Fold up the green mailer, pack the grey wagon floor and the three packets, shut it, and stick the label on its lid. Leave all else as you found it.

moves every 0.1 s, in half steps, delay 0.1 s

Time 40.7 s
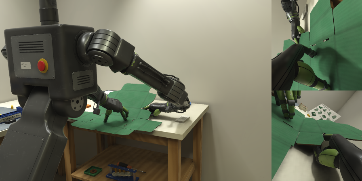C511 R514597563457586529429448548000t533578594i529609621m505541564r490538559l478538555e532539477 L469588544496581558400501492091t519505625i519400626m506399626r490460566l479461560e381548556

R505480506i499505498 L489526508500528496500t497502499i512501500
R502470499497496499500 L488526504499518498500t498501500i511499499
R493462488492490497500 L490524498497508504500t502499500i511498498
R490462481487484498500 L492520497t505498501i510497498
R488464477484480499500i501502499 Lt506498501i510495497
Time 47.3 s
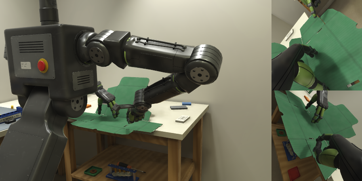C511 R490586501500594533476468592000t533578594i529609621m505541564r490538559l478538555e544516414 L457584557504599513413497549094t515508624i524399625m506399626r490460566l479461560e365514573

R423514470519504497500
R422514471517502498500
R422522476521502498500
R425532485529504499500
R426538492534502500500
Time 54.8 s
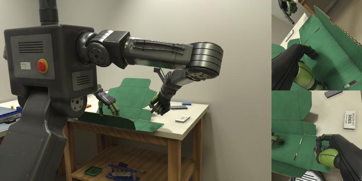C511 R512572516424564511546541579000t533578594i529610621m505541564r490538559l478538554e547511418 L458588556508599512413501549076t514498625i522406626m506407626r490459561l479460555e365517572

Lt501501500i501500500m500499500l501500502
Lr500500502
Lt501502500l500500502
hold
R498498501 Lr500500501
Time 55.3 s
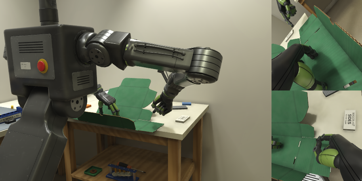C511 R513572516424564511546542578000t533578594i529610621m505541564r490538559l478538554e547511418 L458588556508599512413501549077t514498625i522406625m506407626r490459564l478461558e365517572

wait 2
R526510536493506508500e505528536 Lt501501500
R552520572485510519500
R558522585483508523500 Li502501500r500500499
R553522579484508522500 Lt501500500l501500499
R531512549490506512500
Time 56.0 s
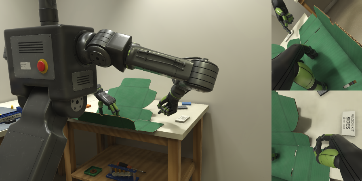C511 R523576530416554509544555571000t533578594i529610621m505541564r490538559l478538554e547524435 L458588556507599512413501549077t514499625i522406625m506407626r490459564l478461558e365517572

Lt501500500
hold
Lt500501500
hold
R498500501500500500500 Lr500500501l500500501
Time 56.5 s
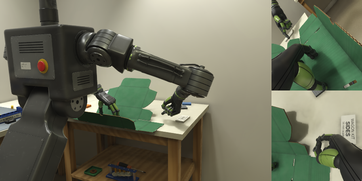C511 R525577534415552510543559568000t533578594i529610621m505541564r490538559l478538554e547525438 L458588556507599512413501549077t514498625i522406625m506407626r490459564l479461558e365517572

Rt500498502i500499500m500499500
Rt499485515i499499501m500498512
Rt494456530i497498502m500509540r500500501l500500501
Rt489430528i496496502m500541556r500502505l501500502
Rt487434514i496496502m502564544r500501505l501501504
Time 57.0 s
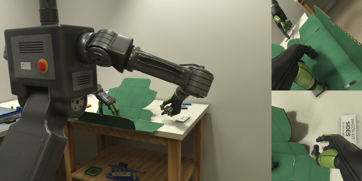C511 R525577535415551510543559568010t530550618i527609623m504542593r490538560l478538555e547526438 L458588556507599512413501549078t514499625i522406625m506407626r490459565l479461559e365517572

Rt488451499m501555519
Rt492475496r500500502
Rm500510499r500501501
Rr500501501l500501501
Rm500502500r500501501
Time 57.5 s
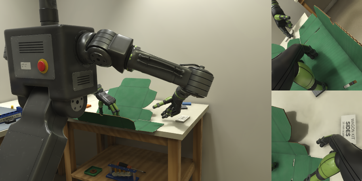C511 R525577534415551510543559568096t515489623i524606624m506605625r490539565l479539559e547526438 L458588556507599512413501549078t514499625i522406625m506407626r490459565l479461559e365517572

Rr500501501l500500501
R493500504501498502500t500511501i500491501m500488500
R483502511501496502500
R475504518502494504500t500507500i500493500m500495500
R474506518502494504500t500502500i500498500m500499500
R474506518502494504500t500501500i500498500m500499500
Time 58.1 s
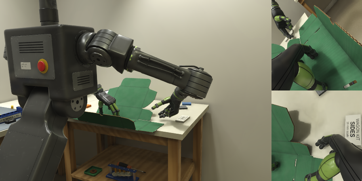C511 R522578537413549507540559570083t515498624i523596625m506597625r490540566l479539560e546528441 L458588556507599512413501549078t514499625i522406625m506407626r490459565l479461559e365517572

R474506518504494503500
R474506518504494503500
R473506517502494504500
R469504510507490501500
R461498494515484494500
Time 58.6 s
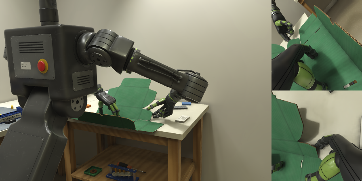C511 R515580542412547503533558574081t515499624i523595625m506595625r490540566l479539560e544532446 L458588556507599512413501549078t514499625i522406625m506407626r490459565l479461559e365517572

R455494483522480491500
R453492479525478491500
R453492480525478491500
R450492479525478491500
R449492480525478491500i501497501
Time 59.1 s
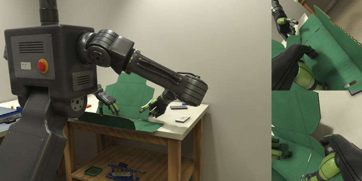C511 R504579537416554498522538590082t515499624i522597625m506595625r490540566l479539560e543534440 L459588556507599512413501549078t514499625i522406625m506407626r490459565l479461559e365517572

R446490479526476493500i502496501
R462492488515486499500i503495501
R497496504496502509500i504493501 Lt500501499i500496500r500500501l500500501
R533502515482516514500i504497501 Li501495500
R545504517478522514500e505490513 Lt501502499i501495500
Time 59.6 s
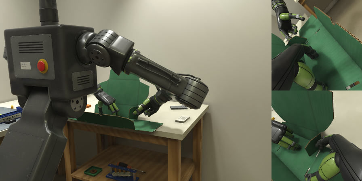C511 R497578534417556496514527595080t515499624i523593625m506595625r490540566l479539560e543535438 L458588556508599511413501549076t514499625i523409625m506407626r490459565l479461559e364517572

R543502518477522512500 Li501495500m500499500
R536504522475522509500i500501499 Lt501501500i501495500
R522506529476522506500i499502499 Li501494500
R509504525483516502500i498503499
Li502493500
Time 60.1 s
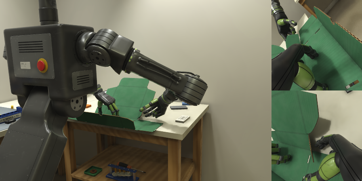C511 R507579541412547503530551581080t515499624i525593625m506595625r490540566l479539560e543533445 L458588556508599511413502550079t515501624i523408626m506406626r490459566l479461559e364517572

hold
Li502493499
R502498499500500500500 L501498497500500500500
hold
R497498499 Li500501500
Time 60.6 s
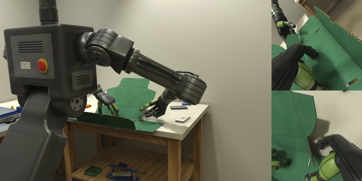C511 R507580542412547504531552579080t515499624i524594625m506595625r490540566l479539560e544533445 L458588556509599510413503549083t515501624i525401625m506406626r490459566l479461559e364517572

Lt500499501i499504501
Lt500498501
R488500511495506498500 L495502498501500502500i499503500
R469504532483514498500 L493510499505500504500
R453502540483514498500 L493514499505500506500
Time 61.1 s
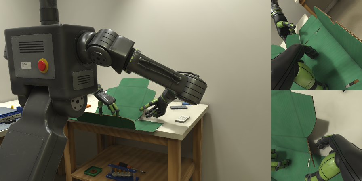C511 R506580544412548505534554577080t515499624i524594625m506595625r490540566l479539560e543533448 L458588556508599511413501550081t515501625i524404625m506406626r490459566l479461559e364517572

R450498533490510498500
R458500515503506494500
R472502494518506484500 Li500504501
R479504482527506479500 L495514498503498505500
R480504479530506480500 Li501505501
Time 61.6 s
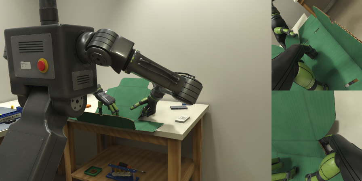C511 R495581549417555514545549575081t515499624i524595625m506595625r490540566l479539560e542535448 L458588556507599512413500550081t515500625i523403625m506406626r490459566l479461559e364517572

R481504481530506480500 Li501505501
R480504483530506480500i500499501 Li501505501
R481506485531506481500 Li501505501
R481508485531506481500i500497501
R482510487531506481500 Li501506501
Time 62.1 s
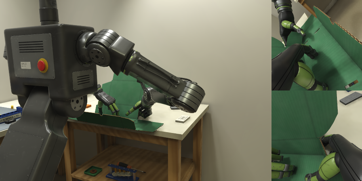C511 R491583545429562535555517581082t515499624i523597625m506595625r490540566l479539560e538541436 L458588556508599512413501549080t515500625i523405625m506406626r490459566l479461559e364517572

R483512489531506481500
R484514490528506481500i501496500
R487516493525504482500
R491518496520502487500i501496501r499500501 Li501506501
R495520498513500491500
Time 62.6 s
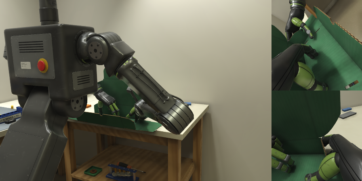C511 R489586543442560554560486579081t515499624i524595625m506595625r490540566l479539560e524554425 L458588556508599512413501549080t515500625i524405625m506406626r490459566l479461559e364517572

R495522498507500492500
R495524498505500493500t498500500
R495526498t495500500i499493501r501500500 L491506500i501507501
Rt492500500 L490492498
Rt489500500i499493501 L487480498502494508500i501506501
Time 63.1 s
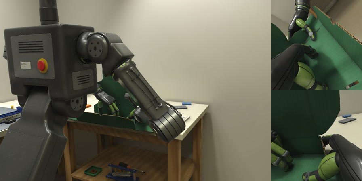C511 R489588543443558558559479578081t525500624i524595625m506595625r490540567l478539560e521556424 L458588555507599512413500549079t515500625i524407626m506406626r490459566l479461559e364516572

R497518499500502496500t487499500i499494501 L484470499497484508500i500501500
Rt486499500 L482472500493476508500i499496500
Rt484500500 L481482503491470509500i499495500
Rt482500499i499495501 L482486505492468511500i500496500
Rt481500499 L482488505490468512500i500498499
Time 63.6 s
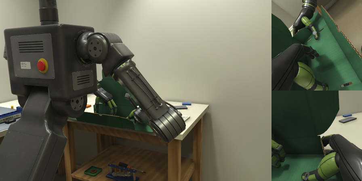C511 R489588543443558558558479578080t524499625i524594625m506595625r490540567l479539560e521556424 L453582556497600508405494531079t515500625i524407626m506406626r490459566l479461559e361513572

Rt479500498 L480490506489468510500
Rt478500498 L481490508491468509500e488492499
R496520497t476500498 L480490506491468509500e487488500
Rt475501498 L480488506490468507500
Rt474501497 L477490508489468506500
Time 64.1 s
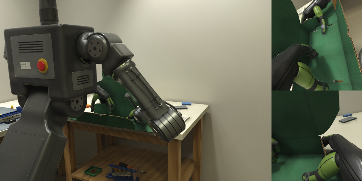C511 R488587543443558558559480578080t522499625i523594625m506595625r490540567l479539560e521556424 L448579557487599496401487502080t515500625i524406625m506406626r490459566l479461559e357511572

Rt473501497i501495501 L477490508488468502500
Rt472501496 L477490508487468500500
L478488509487466500500
Rt472501496 L478488509487468500500
Rt472501496 L478490509486468499500
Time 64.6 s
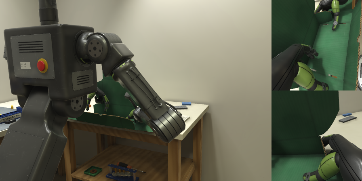C511 R488587544442557558559480578081t521499624i523595625m506595625r490540567l479539560e521556424 L442576558489597480405484473080t515500625i524406625m506406626r490459566l479461559e349511569

Rt471501496 L477490508486468499500
Ri502495500 L477490508486468499500
Rt471501495 L477492508487468498500
Rt470501495 L477492508489468497500
Ri502496501 L475492509489468497500
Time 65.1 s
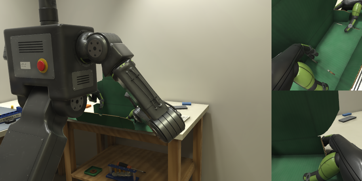C511 R488587544442557558560481578080t520499624i523593625m506595625r490540566l479539560e521556424 L436574560500594466417481447080t515500625i524406625m506406626r490459566l479461559e340511565

L472494508489468497500
Rr499500499 L471494506490468494500e462488479
L471496504494466492500
Rt470500496 L468500503497466490500
L466504500498468488500
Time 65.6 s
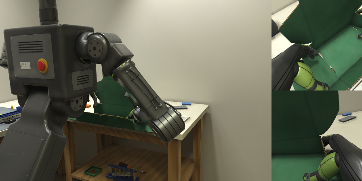C511 R488587544442557558560481578080t520499624i524594625m506595625r490540566l478539560e521556424 L429573562517591461436480425080t515500625i524406625m506406626r490459566l479461559e329509558

L465508498498468488500
Rt471499495 L465508498500468487500
Rt472499495i502496501r501500500 L464508496501468484500
L465508494500470482500
Rt472499495 L465510494500470482500
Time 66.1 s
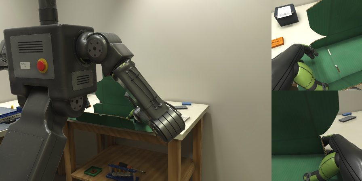C511 R488587544442557558560481578080t520500624i524594625m506595625r490540566l478539560e521556424 L420575561540586469459487410080t515500625i524406625m506406626r490459566l479461559e317508547

L465510494501470484500
Ri501495501 L465510494501470481500
Rt470499495r499500501 L466512495501470481500
L474510493501476484500
hold
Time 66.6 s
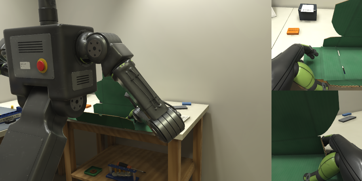C511 R488587544442557559560481578081t519499624i524595625m506595625r490540566l479539560e521556424 L410578560560578484484492402080t515500625i524406625m506406626r490459566l479461559e310505539

hold
Rt470500495
hold
Ri501495501
Rr501500500
hold
Ri501494501 L504500503
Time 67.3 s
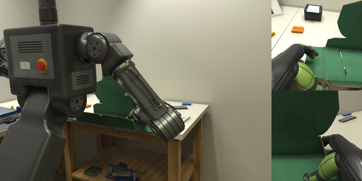C511 R488587544442557559560481578081t519499624i524595625m506595625r490540566l478539560e521556424 L410578560562577486486493401080t515500625i524406625m506406626r490459566l479461559e310505539

Rt471501495
hold
L500498500
L501504497502500499500
Rt471502496r499500500 L507526487512496496500
L515550476521492493500
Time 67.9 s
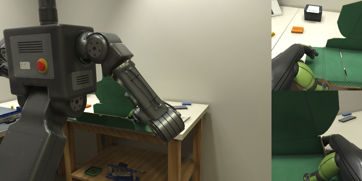C511 R488587544442557559560481578081t519499624i524595625m506595625r490540566l479539560e521556424 L410579560563577487486495401080t515500625i524406625m506406626r490459566l479461559e311508540

L534540478519490492500
Rt471502496 L556514491509490495500
L566500510502494499500
Rt472502496i501494501 L563498526
L559498526500496500500
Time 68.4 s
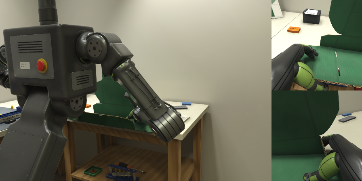C511 R488587543442557559560481578080t519500625i524595625m506595625r490540566l478539560e521556424 L421586557566575500493505400080t515500625i524406625m506406626r490459566l479461559e319523545

L558498519500494500500t501499500
Rt472501496 L561500509500494500500
L562500501500494500500t504498500
L523498510500498500500t505499500
L468500526500506500500t504501500
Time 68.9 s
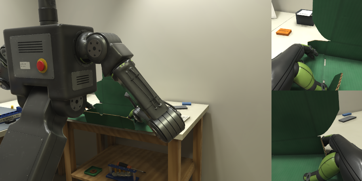C511 R488587544442557558560481578080t520499625i524594625m506595625r490540566l478539560e521556424 L438586562566575502497505400079t514499624i524406625m506406626r490459566l479461559e333534551

L434500537500512500500t503501500
L427498541500516500500t501501500
L436498545500522500500t499501500
L446498547500526500500t498501500
Rt472500495 L476500553500528500500
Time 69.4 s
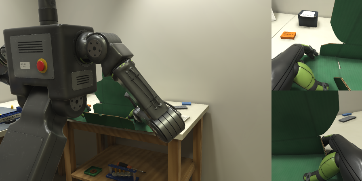C511 R488587543442557558560481578080t520500625i524594625m506595625r490540566l478539560e521556424 L421586572566575492482505402080t516501624i524406625m506406626r490459566l479461559e318517546

L516500561500528500500t499500500e522486529
L546498544500528500500
Rt471501495 L557496513500532500500
Rr501500500 L545498478500534500500
Rt471502496 L527498457500532500500
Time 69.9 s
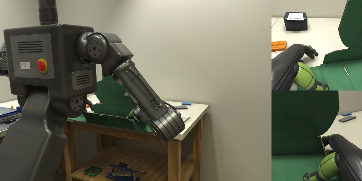C511 R488587544442557558560481578081t519499624i524594625m506595625r490540566l478539560e521556424 L427586581562575476458505409080t515501624i524406625m506406626r490459566l479461559e324515553

Rt471503496 L498498445500528500500
L474498437500524500500
L479500443500510500500
L508500455500494500500
Rt472504496i500495500r499500500 L536500465498480501500
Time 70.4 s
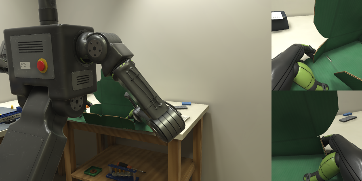C511 R487587544442557558559481578081t519499624i524594626m506595625r491540566l479539560e522556424 L426586566555575463440505420081t515501624i523404625m506406626r490459566l479461559e323513552

L556500473500474500500i500502501
Ri500496500 L559498476500478500500i501502501e533546512
L557498475500486500500e541538517
L558498472500494500500e544536520
Ri501497501 L556500473500498500500i503501500e542532519
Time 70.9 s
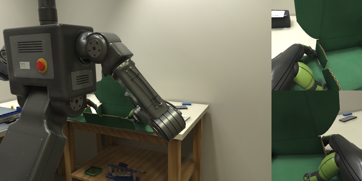C511 R488587543442557558559481578080t519499624i523593625m506595625r490540566l478539560e522555424 L438586561561575474455505411080t514501624i522406626m506406626r490459566l479461559e328523553

L550500476
Ri501497501 L547498478t502500500i502498499
L535498484t502500500i500499499
L515500494500498500500i499499500
L489498508t502501500m501498499
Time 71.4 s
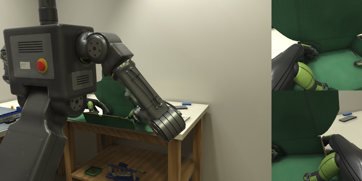C511 R488587543442557558559481578081t519500624i523595625m506595625r490540566l478539560e522556424 L450586554561575474456505410078t515500624i525407625m506407626r490459566l479461559e338530557

Rt472503496i501495501 L464496521
Rt472503497 L448494530
L445494529t499501500
L447494528t499502500m500499500
L451494528t499501500
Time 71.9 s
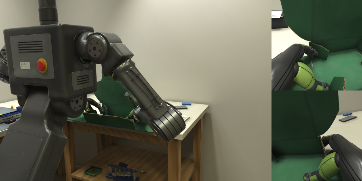C511 R488587543442557558559481578080t519500625i523594625m506595625r490540566l478539560e522556424 L440585559561575475457505410080t517500624i524406626m507405625r490459566l479461559e330525554

Rt484501499i501497501m500498501 L466494520t499500500m500501501
Rt493505500i500496500m500496500r500500498l501501498 L484498508
Rt495507500i500494501m500495500r500500497l501500497 Le500490504
Rt494508501l501500497 L503500501
Rt492504500i499496501m500499500r500500497l501500497
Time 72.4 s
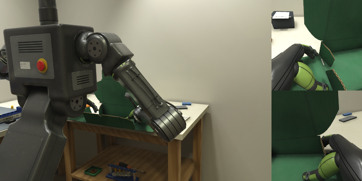C511 R488588543442558557559480579077t524502625i524594625m506591625r490540564l479539558e522555424 L433584563561575475457505410080t515501624i524406626m507406626r490459566l479461559e324519551

Rt491501500i499497500m500502500r500500497
Rt490499500m500503500l500500498
Rt490498500i500498500r500501498l500501499 Le496510493
Rt490497500r500501500l500501500 Le493518486
Rm500501500r500501501l500500501 Le491520482
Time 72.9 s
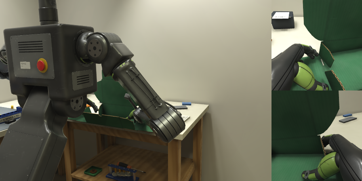C511 R488588543443558558558479578077t526502625i524594625m506593625r490541560l479540555e521556424 L433584563561575475457505410080t515501624i524406626m507406626r490459566l479461559e324521550

Rr500500502l500499502 Le492520481
Rt489496499m500501500r500500502l500499502 Le493520483
Ri500499500r500500502 Le492522481
Rr500500502l501500502 Le492522480
Ri500499501 Le494520480
